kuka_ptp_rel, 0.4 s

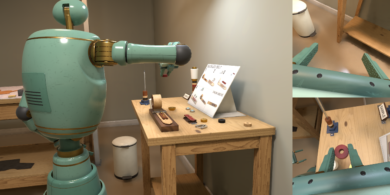R joints 89 60 -77 100 -97 60 -33, 574 -220 1082, 44 57 -70, 79 -61 -1, 33. L joints -22 4 1 75 134 -20 -137, 295 226 599, 81 -22 -54, -33 -94 -12, 110. Torso joints 338. Base. Camera -703 -976 1201, 80 57 -17, 57 -82 -4

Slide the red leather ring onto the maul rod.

R: PTP_REL {A1 3.75, A2 -16.58, A3 -0.24, A4 -13.95, A5 1.15, A6 5.12, A7 -7.45}
R: GRIP(21.8)
